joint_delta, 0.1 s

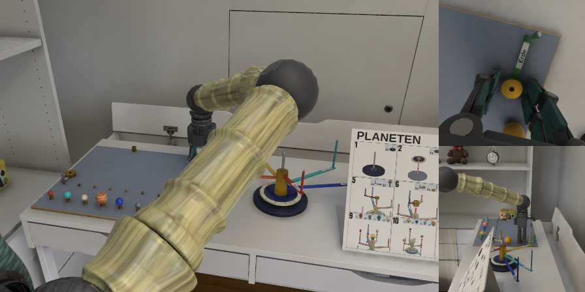R joints 114 31 47 79 -63 -68 44, 889 -247 29, 0 -1 -100, -17 -98 1, 47. Torso joints 475. Camera -195 -419 669, 88 10 -46, 11 -99 0

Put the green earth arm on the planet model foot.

R500500499499501500504460
